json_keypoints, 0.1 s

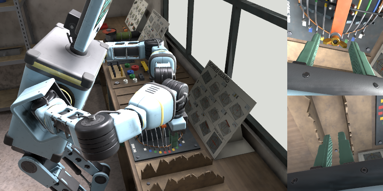R 485 -245 196, 0 0 -100, -30 95 0, 13. L 444 -24 139, -1 1 -100, 95 31 -1, 52. Base. Camera 464 -1029 868, -8 85 -52, 100 8 -4
{"right": {"points": [484.8, -244.7, 315.9, 490.3, -260.7, 196.0, 480.4, -229.3, 195.9]}, "left": {"points": [445.6, -25.1, 259.2, 478.9, -13.2, 138.9, 409.9, -35.5, 139.5]}, "base": [0.0, 0.0, 0.000]}

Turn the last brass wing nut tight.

{"right": {"points": [485.1, -244.7, 315.8, 490.6, -260.7, 195.8, 480.6, -229.3, 195.7]}, "left": {"points": [440.7, -12.5, 260.2, 473.6, -1.6, 139.7, 404.7, -23.8, 140.7]}}
